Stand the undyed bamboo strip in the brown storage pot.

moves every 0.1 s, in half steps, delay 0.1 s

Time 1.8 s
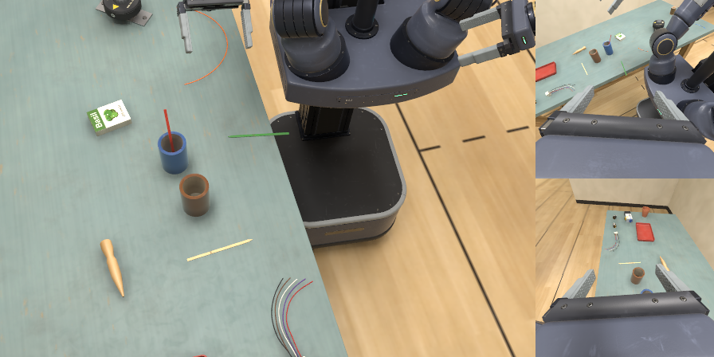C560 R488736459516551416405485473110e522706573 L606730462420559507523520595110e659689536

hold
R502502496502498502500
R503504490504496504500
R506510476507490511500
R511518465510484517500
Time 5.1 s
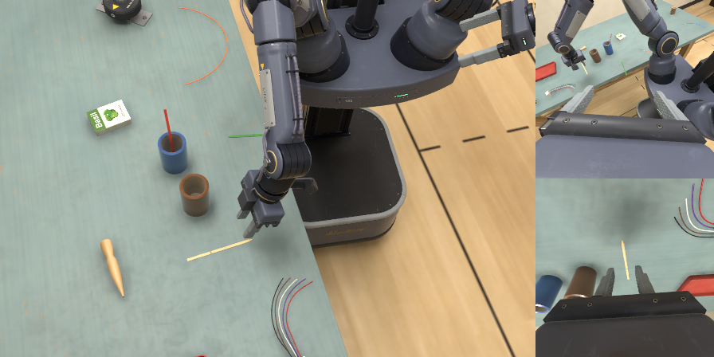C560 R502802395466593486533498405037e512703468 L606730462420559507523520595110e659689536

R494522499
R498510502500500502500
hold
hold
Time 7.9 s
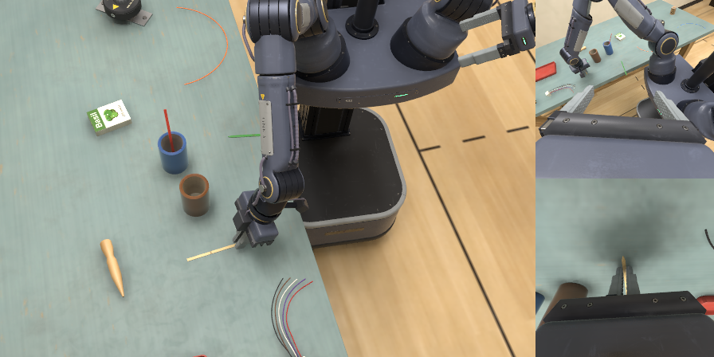C560 R499820393465593487535500406005e513712458 L606730462420559508523520595110e659689536

R500494502
R500482502
R500458502
R502436502
R502434502
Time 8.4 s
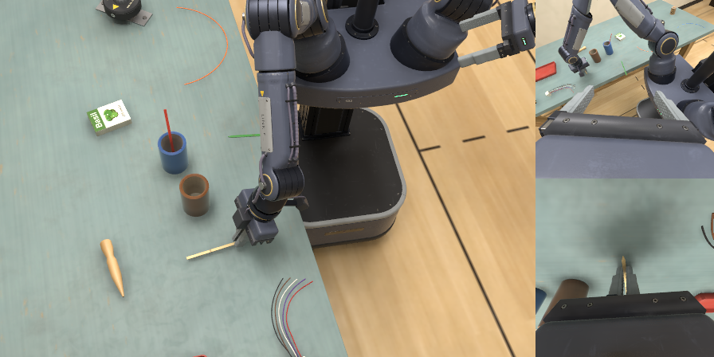C560 R499816393465593487535500406005e513710460 L606730462420559508523520595110e659689536

R500450502
R498470502
hold
R500496502
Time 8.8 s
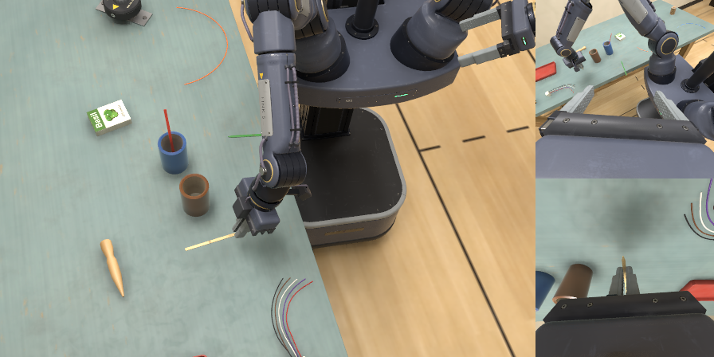C560 R499805393465593487535500406005e512706465 L606730462420559508523520595110e659689536

hold
hold
R502492500498504496500
R504482498497508492500
R504468496496514484500
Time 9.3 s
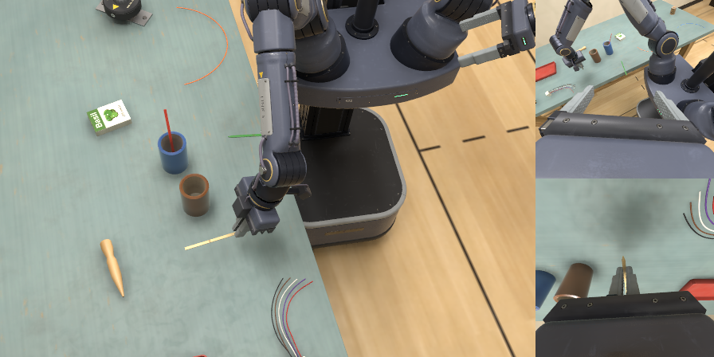C560 R499804393465593487534499406005e512705465 L606730462420559508523520595110e659689536

R504458496494520477500
R502450500492524473500
R502448502491526471500
R500448504491526471500
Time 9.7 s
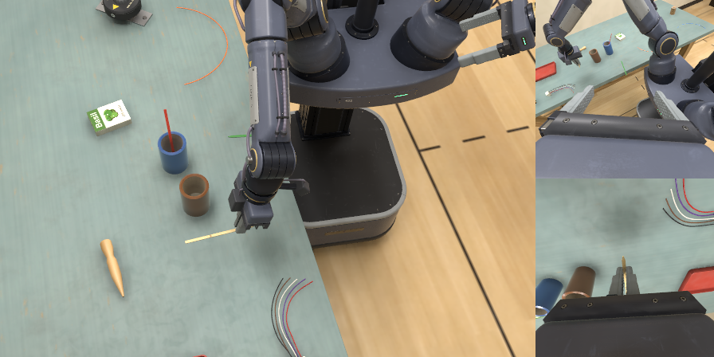C560 R500797392478597487521491403005e508703470 L606730462420559508523520595110e659689536

R497450506493524471500
R495452508493524471500
R493452509493526469500
R491454513491526469500
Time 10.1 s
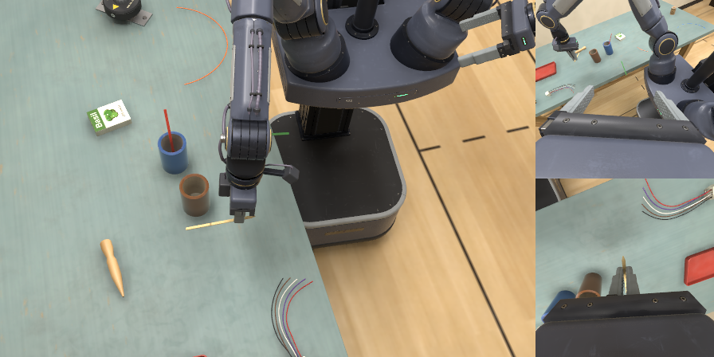C560 R499786393496599483499483401005e504701476 L606730462420559508523520595110e659689536

R489456515491524471500
R488460517493524471500
R486460519493526471500
R482462520491526471500
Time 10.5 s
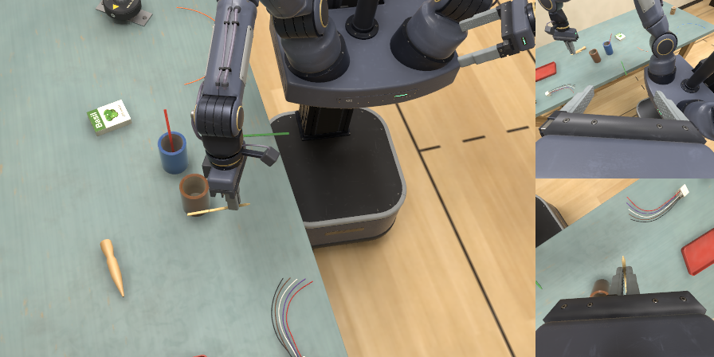C560 R497777396514596477477480405005e500698484 L606730462420559508523520595110e659689536

R480468522491524471500
R478472524493526469500
R478476524493524471500
R475478526493524471500
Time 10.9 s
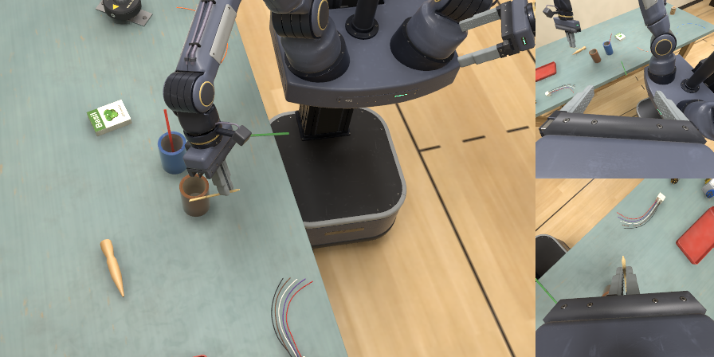C560 R493770400529590467455482412005e498696492 L606730462420559508523520595110e659689536

R475482526493524471500
R473486528491526471500
R473490528491526471500
R473494526492524473500
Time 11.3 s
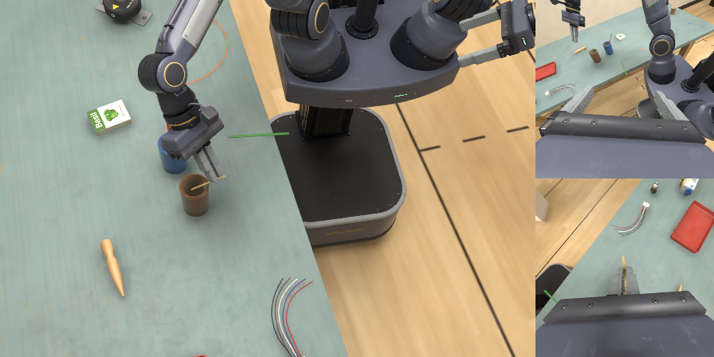C560 R487766405540580456437489423005e497695498 L606730462420559508523520595110e659689536

R474498524492522473500
R478500518494516479500
R487502513497510488500
R495500506499506494500
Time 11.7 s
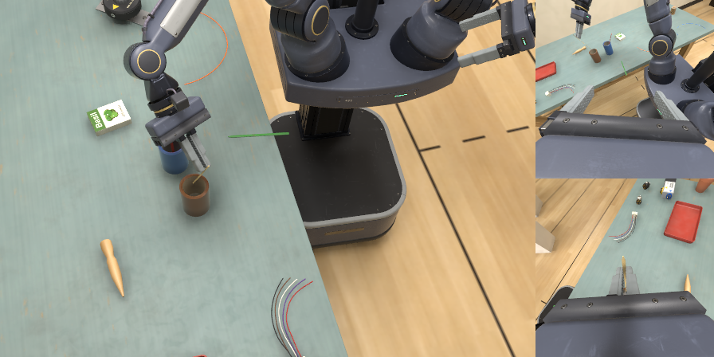C560 R482766409546569445424499435005e496694501 L606730462420559508523520595110e659689535

R500500504
L502498504
hold
hold
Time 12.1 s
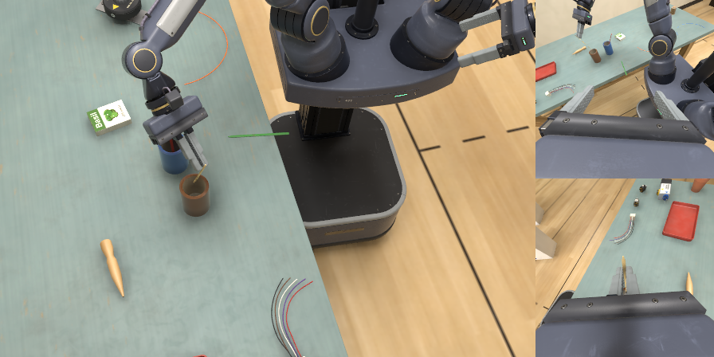C560 R481766410547568443423500437005e496694501 L606730462420559508523520595110e659689536

R502508502
R502522504
R500544504500498502500
R497562506
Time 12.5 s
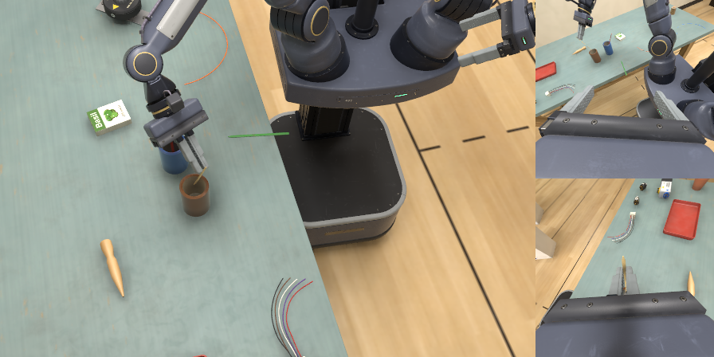C560 R481770410547568443423500436005e495695500 L606730462420559508523520595110e659689536

R497572508
R497568510
R497556510
R497540508
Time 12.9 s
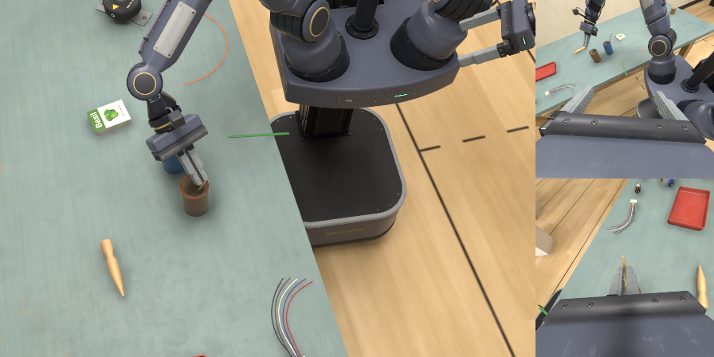C560 R480784411547568444423500436005e491698496 L606730462420559508523520595110e659689536

R497526508
R497516506
hold
hold
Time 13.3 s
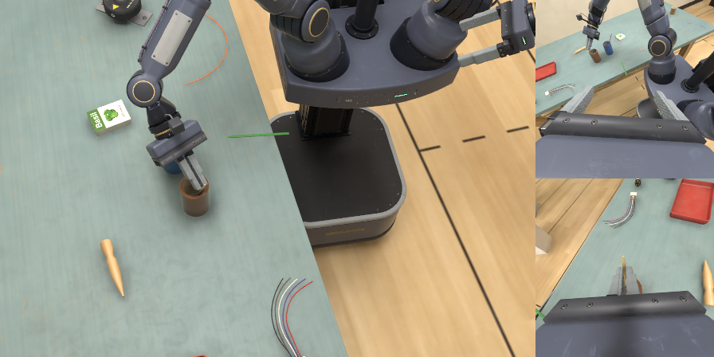C560 R479790412547568444423500436005e489700493 L606730462420559508523520595110e659689536

R502498502
hold
hold
hold
R502498502500500500521
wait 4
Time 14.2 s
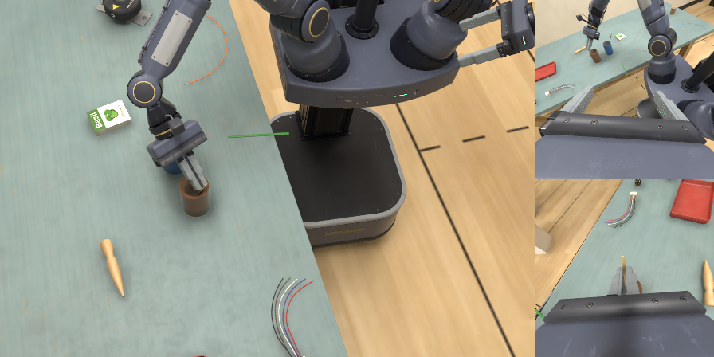C560 R479790412547568444423500436010e489700493 L606730462420559508523520595110e659689536

hold
hold
hold
R497492506500500500508
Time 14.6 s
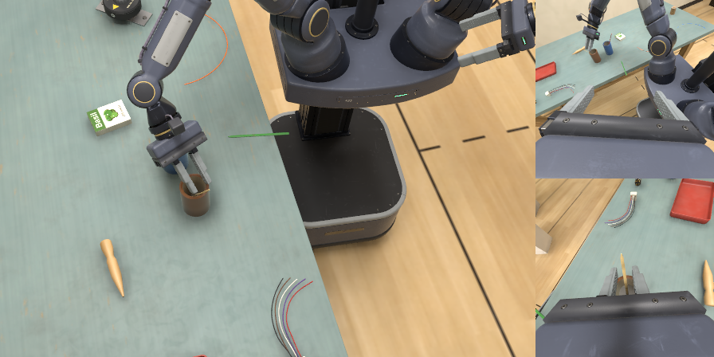C560 R479790412547568444423500436026e489700493 L606730462420559508523520595110e659689536

R491482513
R482462524498500500521
R475438536
R472420540500500500526
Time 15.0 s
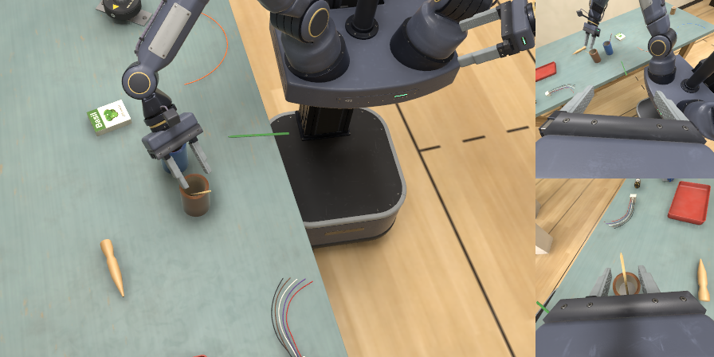C560 R477785415547568443423500436054e490699495 L606730462420559508523520595110e659689536

R475412534
R481420526500500500511
R490444517
R495468508
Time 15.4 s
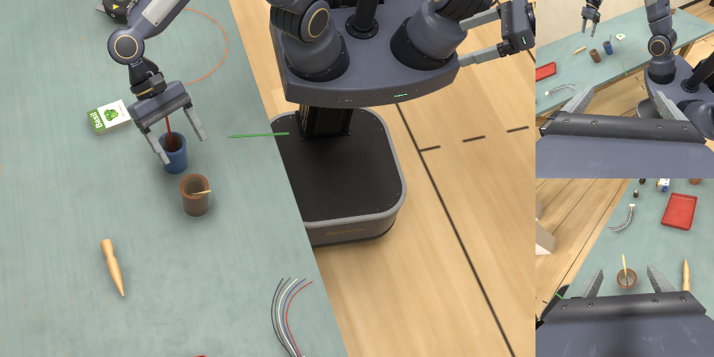C560 R472768421547568443423499436080e495694503 L606730462420559508523520595110e659689536

R500486504
R502496502
hold
hold
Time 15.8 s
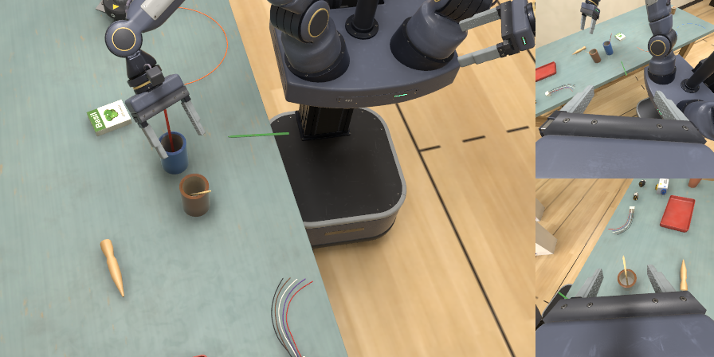C560 R471765422547568443423500436080e496693504 L606730462420559508523520595110e659689536

hold
hold
hold
hold
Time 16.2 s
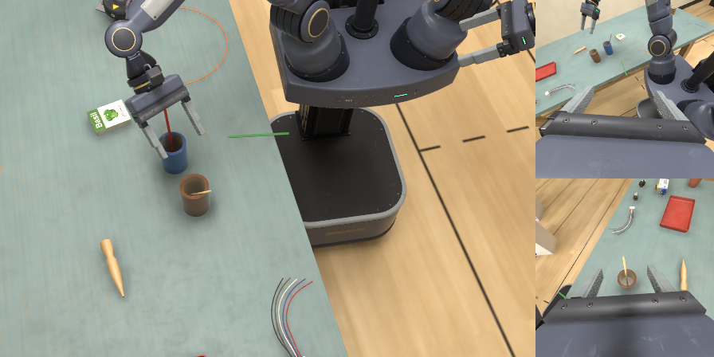C560 R471765422547568443423500436080e496694504 L606730462420559508523520595110e659689536

hold
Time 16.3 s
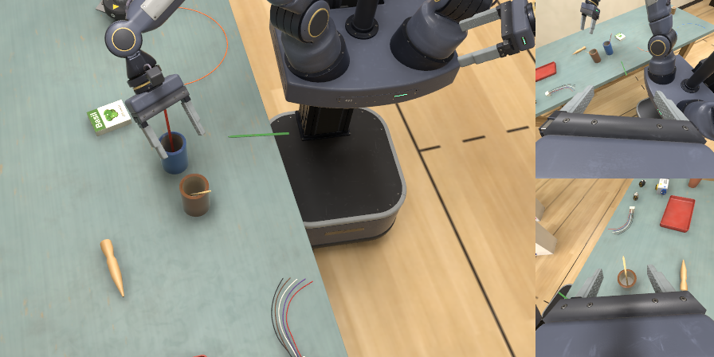C560 R471765422547568443423500436080e496694504 L606730462420559508523520595110e659689536

R502498502
done
